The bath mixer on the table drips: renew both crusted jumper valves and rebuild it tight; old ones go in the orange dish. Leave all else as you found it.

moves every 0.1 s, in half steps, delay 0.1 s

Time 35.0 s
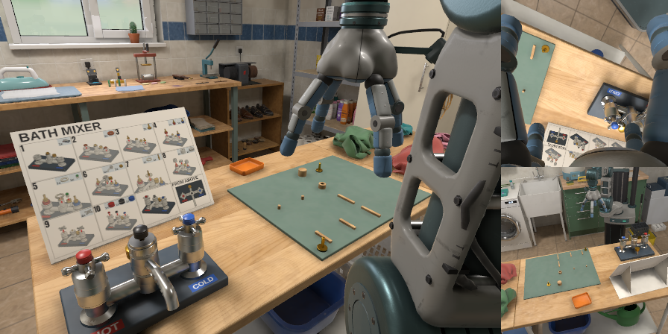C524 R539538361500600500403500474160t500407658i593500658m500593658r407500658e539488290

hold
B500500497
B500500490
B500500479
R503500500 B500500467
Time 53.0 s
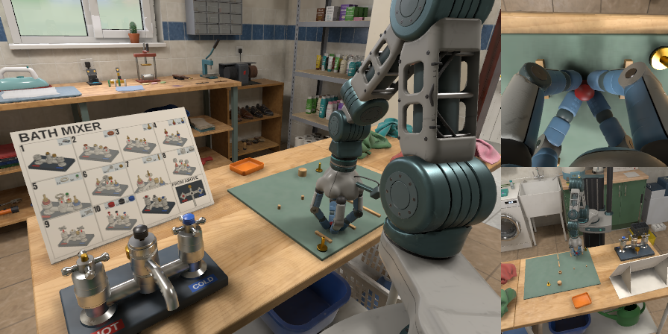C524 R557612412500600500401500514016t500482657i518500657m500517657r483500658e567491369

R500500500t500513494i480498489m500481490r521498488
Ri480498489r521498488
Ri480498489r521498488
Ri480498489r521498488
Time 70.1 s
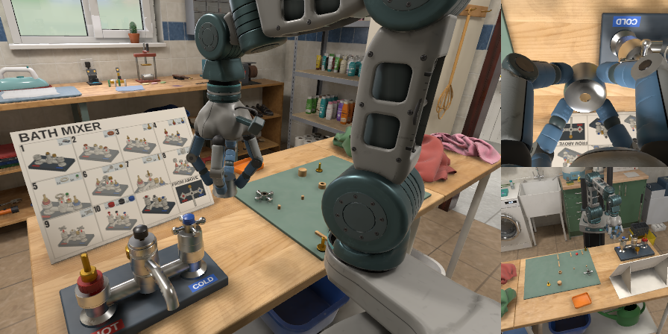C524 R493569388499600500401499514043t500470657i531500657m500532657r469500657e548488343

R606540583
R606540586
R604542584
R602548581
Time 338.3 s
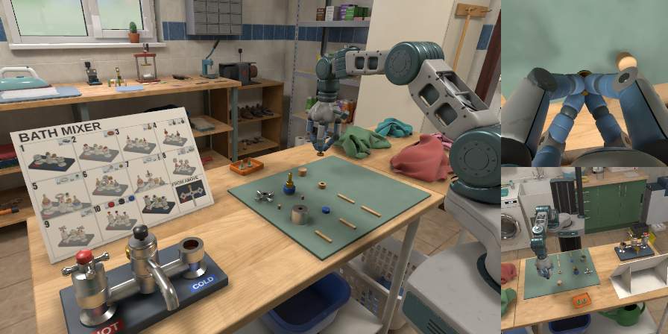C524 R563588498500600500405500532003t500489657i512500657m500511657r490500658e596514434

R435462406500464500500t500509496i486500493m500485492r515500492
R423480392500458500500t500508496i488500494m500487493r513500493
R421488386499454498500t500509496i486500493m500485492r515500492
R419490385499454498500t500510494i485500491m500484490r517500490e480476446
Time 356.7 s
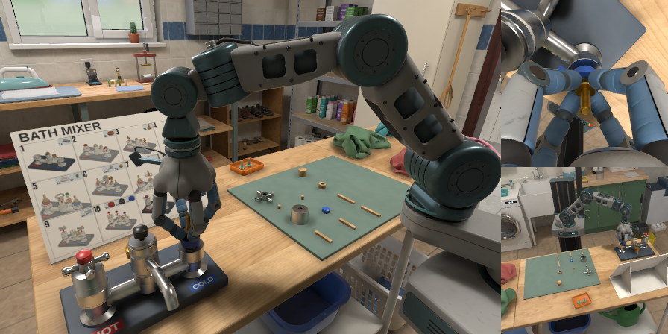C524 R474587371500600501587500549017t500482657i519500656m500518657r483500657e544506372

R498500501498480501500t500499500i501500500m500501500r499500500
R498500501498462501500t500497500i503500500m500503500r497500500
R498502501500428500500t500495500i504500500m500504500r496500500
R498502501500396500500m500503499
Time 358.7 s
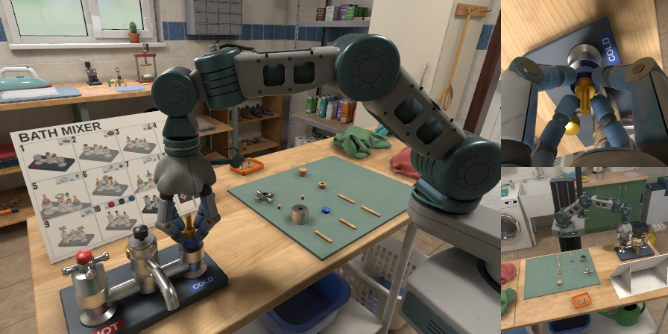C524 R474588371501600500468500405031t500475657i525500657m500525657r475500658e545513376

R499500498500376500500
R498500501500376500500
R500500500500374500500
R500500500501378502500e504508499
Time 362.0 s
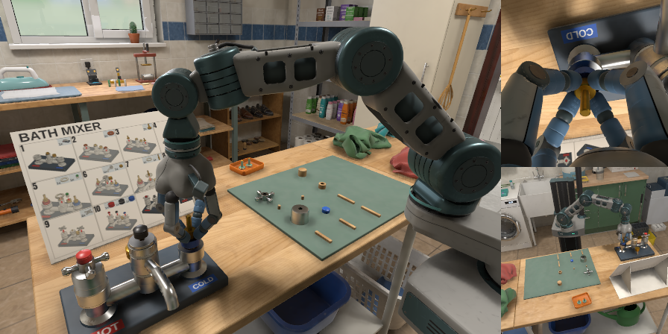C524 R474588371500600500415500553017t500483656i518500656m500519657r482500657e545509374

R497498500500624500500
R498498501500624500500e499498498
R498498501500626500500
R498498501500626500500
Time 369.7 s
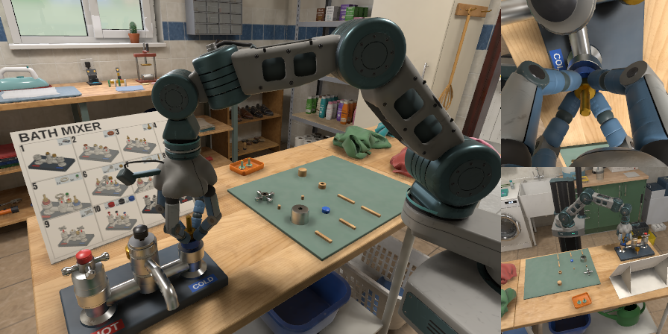C524 R474588371500600500552500585017t500482656i518500656m500518657r482500657e544507373

R500498500500584500500
R500498500501550502500
hold
hold
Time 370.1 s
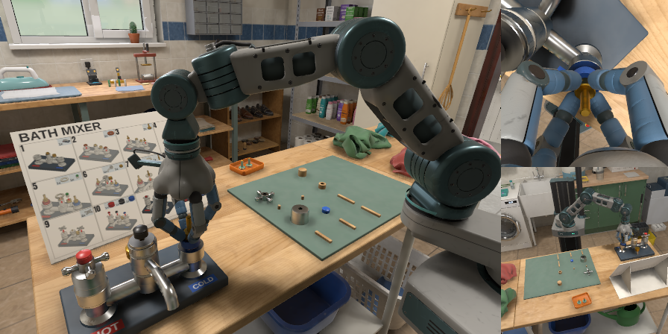C524 R474588371500600500586500550017t500482656i518500656m500518657r482500657e544507372

hold
hold
R500498503500498500500t500515492i475500485m501475485r524500485
R500498503500494500500t500505498i491500496m500491496r509500496
R500498500500482500500t500499500i501500500m500501500r499500500
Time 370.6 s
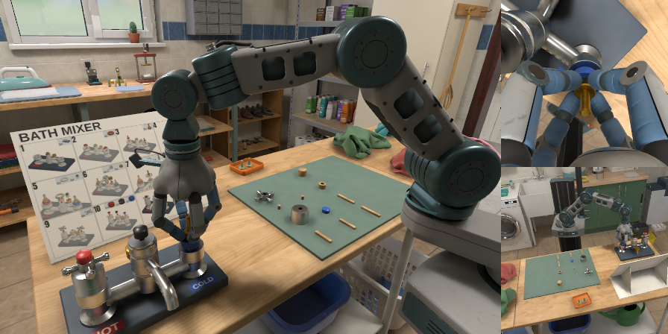C524 R474588371500600501587500550017t500482656i518500656m500518657r482500657e544507372

R500498500500464500500t500497500i503500500m500503500r497500500
R500498500500428500500t500497500i503500500m500503500r497500500
R501500502500394500500
R501500502500378500500t500499500
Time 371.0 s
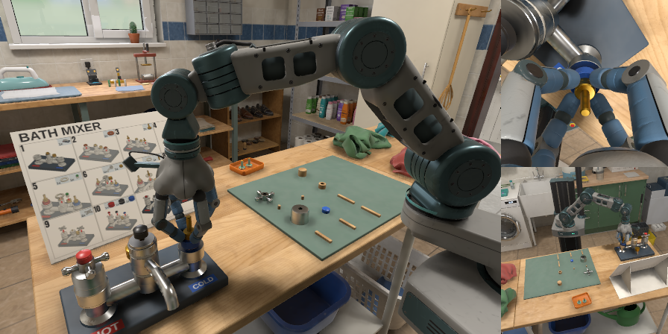C524 R473588371500600501562500578024t500479656i522500657m500522657r479500657e544507373

R501500502500376500500
R500500500499374498500
R500500500499374498500t500499500i501500500m500501500r498500500
R500500500500374500500t500498501i502500500m500502500e501512507
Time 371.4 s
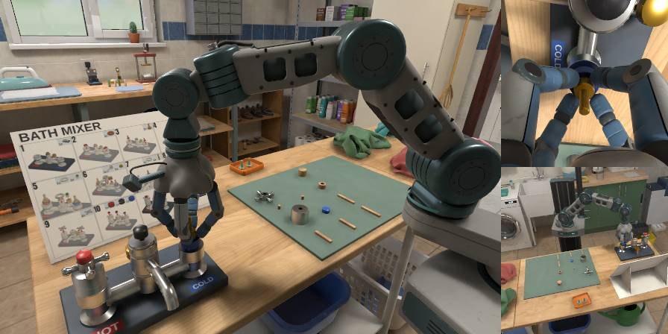C524 R474588371500600500489500599025t500478656i522500657m500522657r478500657e544508373

R500500500500374500500r498500500
R503500500500376500500t500498501r498500500
R500500500500376500500
R500500500500374500500
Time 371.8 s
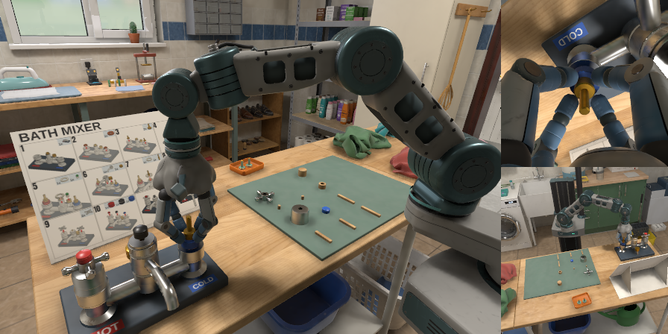C524 R474588371500600500415500553028t500477657i524500657m500524657r476500657e545510375

R500500500500374500500t500499500m500501500
R500500500500374500500
R500500500500376500500e500516506
R500500500500376500500
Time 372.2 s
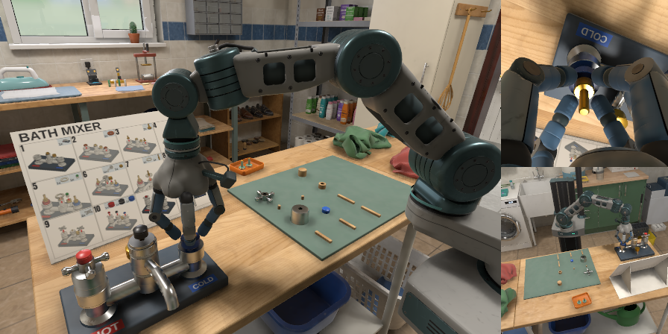C524 R474588371500600500410500456031t500475657i524500657m500525657r475500657e545512376

R500500500500374500500
R502500499500374500500
R500500500500376500500
R501500502500376500500
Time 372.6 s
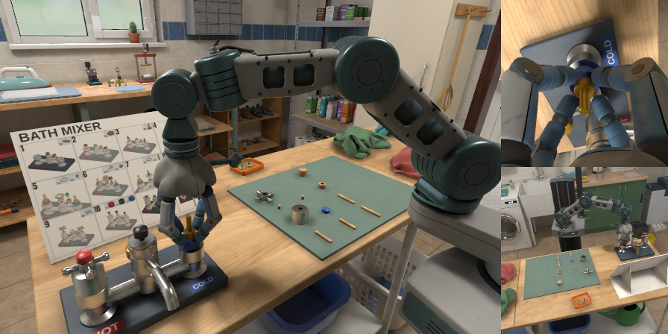C524 R474588371500600500478500402031t500475657i524500657m500525657r475500657e545514376

R500500500500374500500
R502500499501374502500
R500498500501378502500
R500498500500394500500
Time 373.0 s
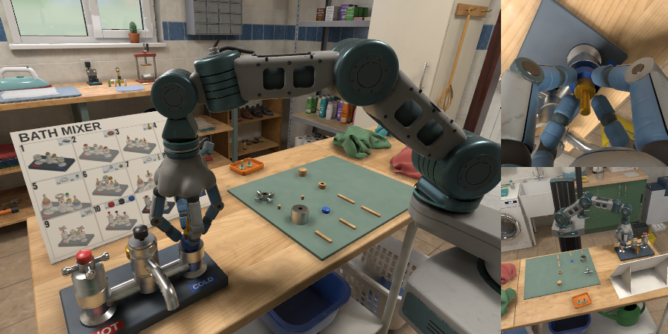C524 R474588371500600500563500422031t500475657i524500657m500525657r475500657e545514376

R500500500500416500500
R500502500500452500500
R500500500500482500500
hold
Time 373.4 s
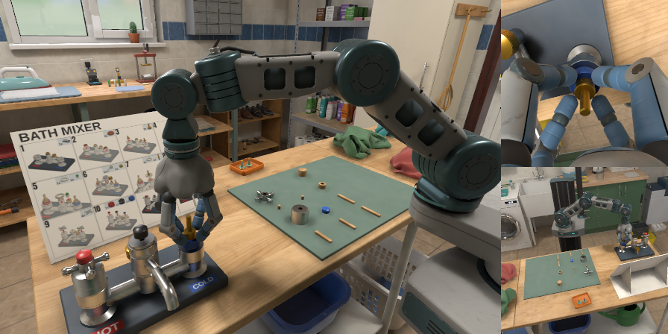C524 R474588371500600500592500461031t500475657i524500657m500525657r475500657e545514376

hold
hold
R503498500500502500500t500504500i496500500m500496500r504500500
R502500499500504500500
R500500500500508500500t500504500m500496500r504500500
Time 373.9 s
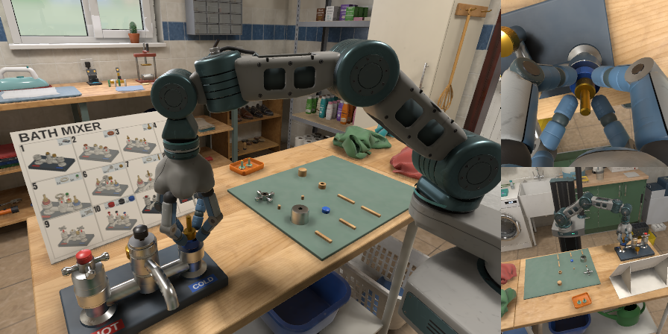C524 R474588371500600500592500461028t500477657i523500657m500524657r477500657e545514376

R500500500500512500500t500505500i496500500m500496500r504500500e503510503
R500500500500522500500i496500500m500496500r504500500
R501500502500536500500t500500501i501500500m500496500r504500500
R500500500500570500500t500504498i494500497m500494497r506500497
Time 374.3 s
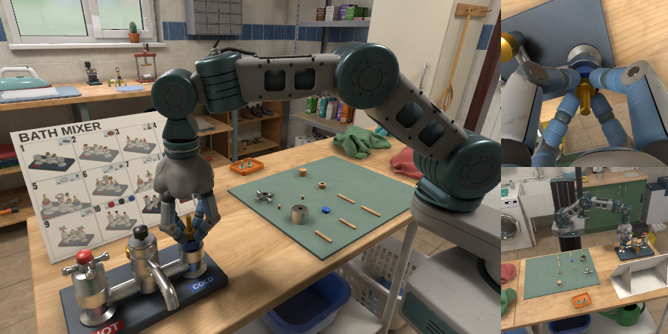C524 R474588371500600500588500453021t500480658i520500657m500521658r480500658e545516376

R500500500500604500500t500513492i481500489m500481489r519500489
R501500502500622500500t500522487i469500481m500470481r530500481
R500498500500624500500t500523486i467500478m500468478r532500478
R500498500500624500500t500522487i468500479
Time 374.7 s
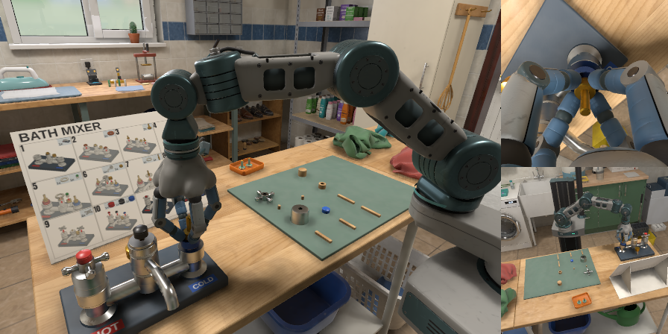C524 R473589371500600500531500405018t500482657i519500656m500518657r482500657e545514376

R500498500500624500500
R500498500500626500500
R500498500500626500500e500498500
R500498500500624500500
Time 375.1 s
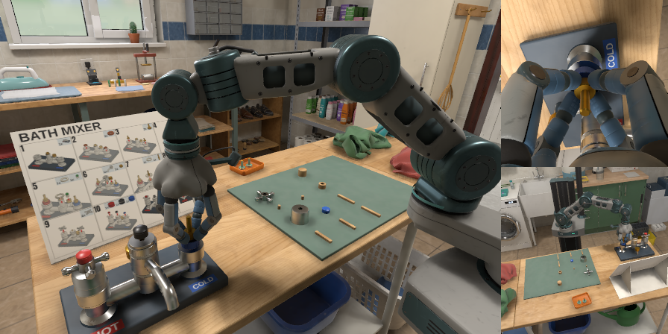C524 R474589371500600500456500410017t500482657i519500656m500518657r482500657e545512375

R500498500500624500500
R500498500500624500500
R500498500500624500500
R500498500500624500500
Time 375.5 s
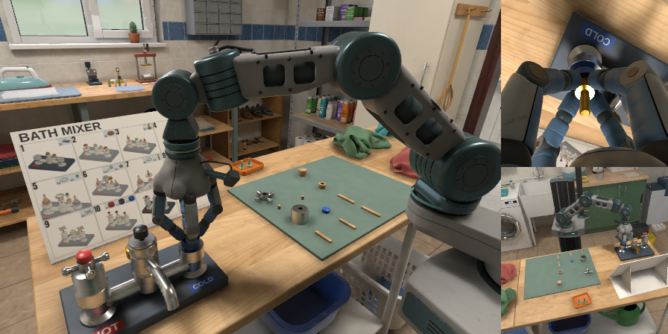C524 R474589371500600500401500489017t500482657i519500656m500518656r482500657e544511375

R500498500500626500500
R500498500500626500500e502494499
R500498500500624500500
R500498500500624500500
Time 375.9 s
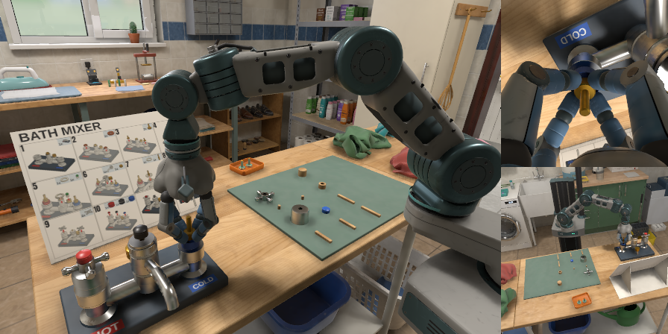C524 R474589371500600500429500571017t500482657i519500656m500518656r482500657e544509374

R499498498501624502500
R500498500501624502500
R500498500500624500500e499498498
R498498501500626500500
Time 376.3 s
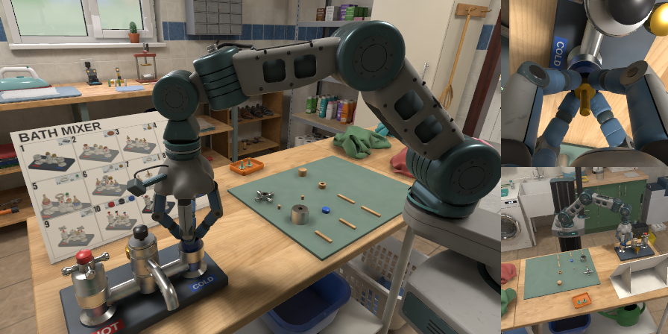C524 R474589371500600500499500600017t500482657i519500656m500518657r482500657e544508373

R498498501500622500500
R500498500501606502500
R500498500501584502500
R500498500500550500500
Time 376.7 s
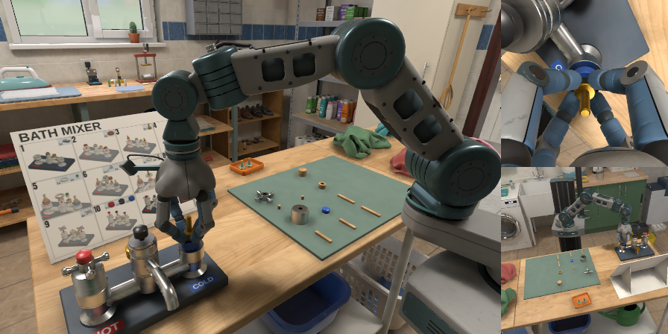C524 R474589371500600500579500562017t500482657i519500656m500518656r482500657e544507372

hold
hold
hold
R500498500500498500500t500511494i483500491m500483491r517500491
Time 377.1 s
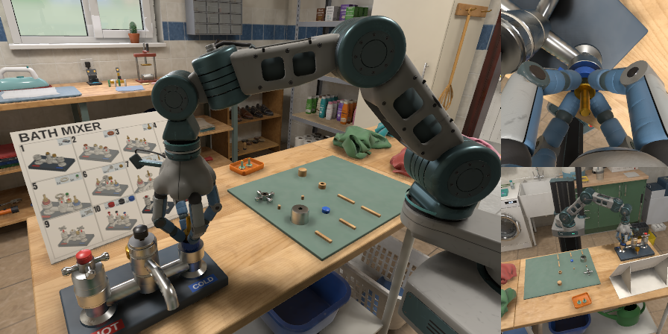C524 R474589371500600500587500549017t500482657i519500656m500518657r482500657e544507372

R500498500500494500500t500499500i499500500m500499500r499500500
R500498500500482500500t500498500i502500500m500502500r498500500
R500498500500464500500t500496500i504500500m500504500r496500500
R500498500500428500500
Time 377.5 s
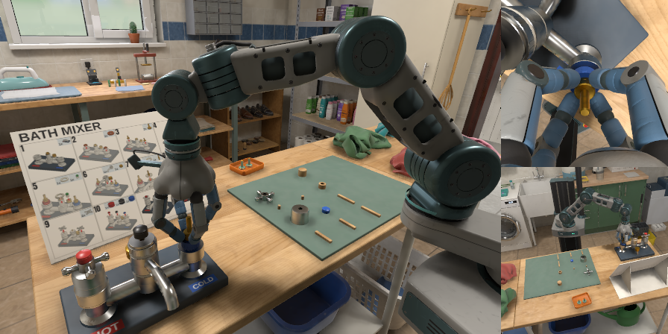C524 R474589371500600500580500560023t500479657i521500657m500521657r479500657e544507372

R500500500500394500500
R501500502500378500500
R501500502500376500500t500498500i501500500m500501500r498500500e503512510
R500500500500374500500i501500501m500502501
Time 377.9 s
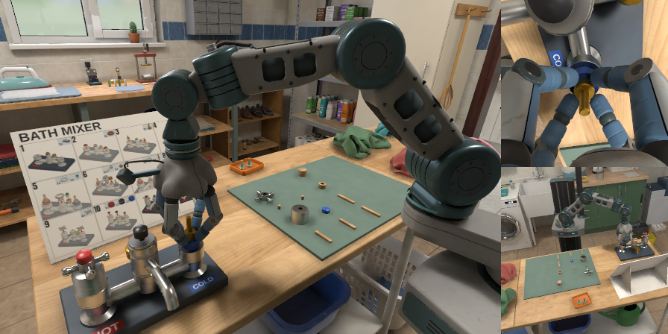C524 R474588371500600500522500597026t500477657i523500657m500523657r478500657e544507373

R501500502500374500500t500498501i502500501r498500501
R500500500500374500500r498500501
R500500500500376500500m500501500
R500500500500376500500
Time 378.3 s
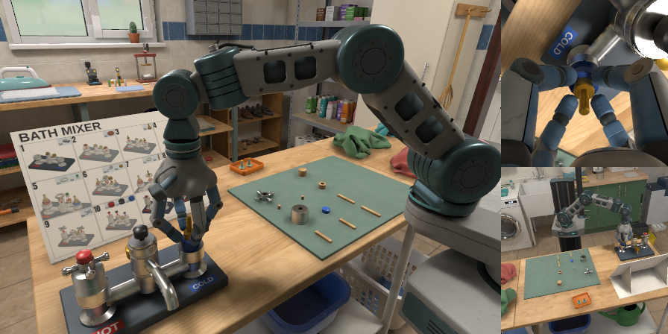C524 R474588371499600500429500571030t500475658i525500657m500524658r475500658e545510374

R500500500500374500500
R500500500500374500500
R500500500500374500500
R502500499500376500500e500514506
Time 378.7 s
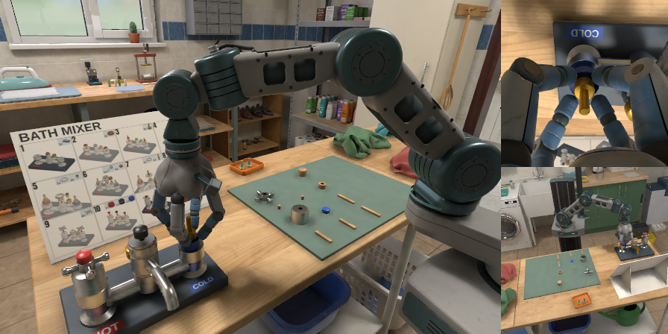C524 R473588371500600499401500488031t500475658i525500657m500525657r475500658e545511375

R502500499502376499500
R501500502502374499500
R500500500500374500500
R500500500500376500500
